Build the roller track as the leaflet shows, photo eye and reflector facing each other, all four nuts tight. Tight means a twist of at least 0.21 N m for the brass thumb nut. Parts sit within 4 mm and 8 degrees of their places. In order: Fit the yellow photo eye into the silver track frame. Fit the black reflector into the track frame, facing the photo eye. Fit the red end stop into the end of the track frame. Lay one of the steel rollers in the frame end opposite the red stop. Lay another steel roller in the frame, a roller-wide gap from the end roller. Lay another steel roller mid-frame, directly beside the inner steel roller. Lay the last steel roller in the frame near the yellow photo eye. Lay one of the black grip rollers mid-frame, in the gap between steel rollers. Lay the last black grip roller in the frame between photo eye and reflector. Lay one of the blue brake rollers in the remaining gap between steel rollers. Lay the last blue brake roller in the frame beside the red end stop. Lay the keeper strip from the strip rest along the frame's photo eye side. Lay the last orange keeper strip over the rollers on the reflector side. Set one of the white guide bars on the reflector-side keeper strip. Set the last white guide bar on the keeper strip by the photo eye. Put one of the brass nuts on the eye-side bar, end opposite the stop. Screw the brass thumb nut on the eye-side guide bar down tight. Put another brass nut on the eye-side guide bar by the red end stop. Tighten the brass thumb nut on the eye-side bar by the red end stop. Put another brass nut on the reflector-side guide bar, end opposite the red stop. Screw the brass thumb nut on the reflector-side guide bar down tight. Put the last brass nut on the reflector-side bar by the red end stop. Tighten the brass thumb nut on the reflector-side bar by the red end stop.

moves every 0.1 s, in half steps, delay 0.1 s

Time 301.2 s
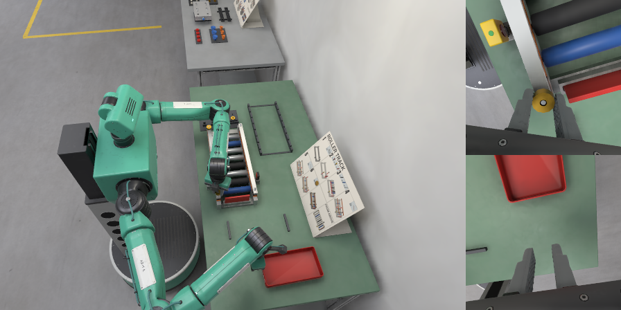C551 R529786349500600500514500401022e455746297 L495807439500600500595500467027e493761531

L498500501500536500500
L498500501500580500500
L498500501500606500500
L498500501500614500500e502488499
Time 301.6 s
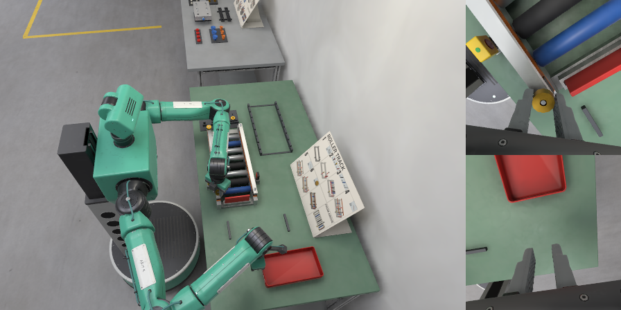C551 R529786349500600500514500401022e455746297 L495807439500600500576500435027e493760531

L498500501500614500500
L498500501500614500500
L498500501500612500500
L498500501500614500500e502486499
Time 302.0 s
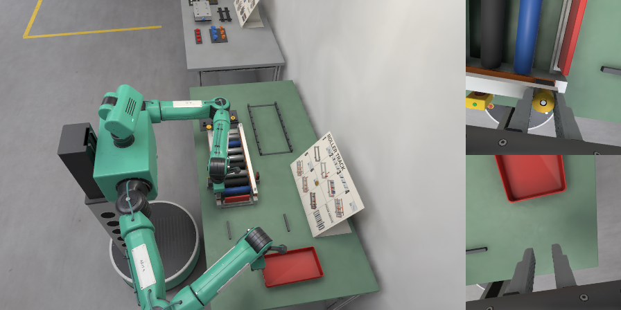C551 R529786349500600500514500401022e455746297 L495807439500600500495500400026e493758531

L498500501500614500500
L498500501500614500500
L498500501499614498500
L498500501499614498500
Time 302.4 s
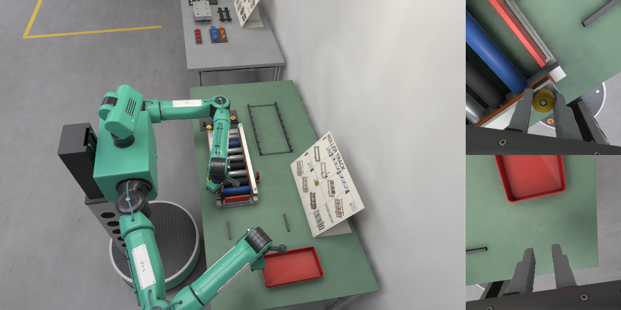C551 R529786349500600500514500401022e455746297 L495807439499600499423499436026e494756531

L497500502500612500500
L497500502502612499500e502488499
L497500502502614499500
L498500501500614500500
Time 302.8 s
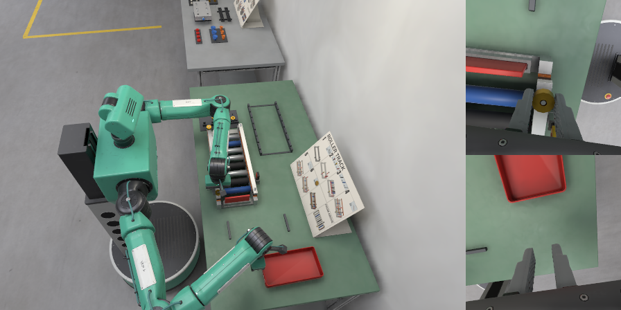C551 R530786349500600500514500401022e455747297 L495807439500600500401500512025e494754531

L498500501500614500500
L498500501500614500500
L497500502500614500500e500492500
L497500502500614500500
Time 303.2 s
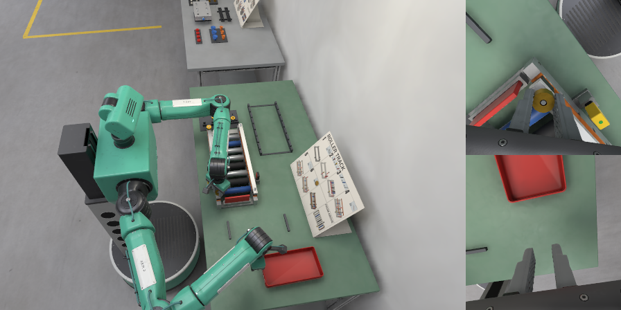C551 R530786349500600500514500401022e455747297 L495807439500600500433500574025e494754531

L497500502500614500500
L497500502500614500500
L497500502500614500500
L497500502500614500500e500492497
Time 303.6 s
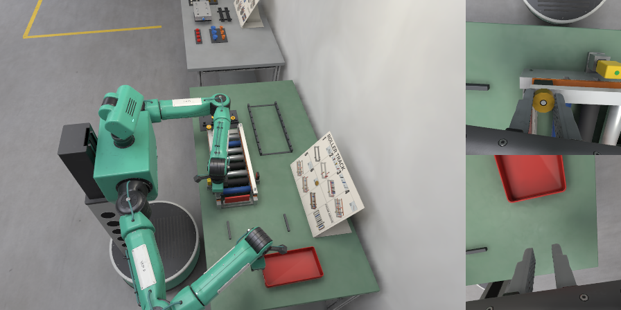C551 R530786349500600500514500401022e455746297 L495807439500600500508500600025e494753532

L497500502500614500500
L497500502500614500500
L497500502500614500500
L497500502500610500500
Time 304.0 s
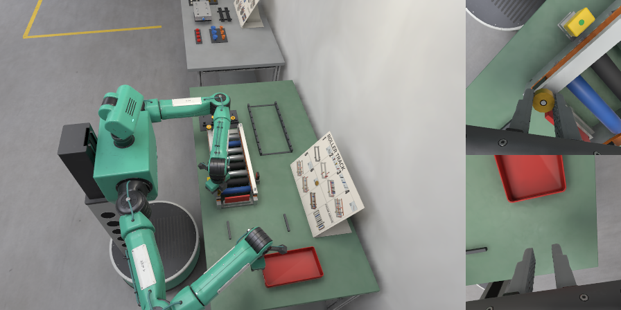C551 R530786349500600500514500401022e455746297 L495807439500600499584500554025e494751532

L497500502500576500500
L497500502500534500500
hold
hold
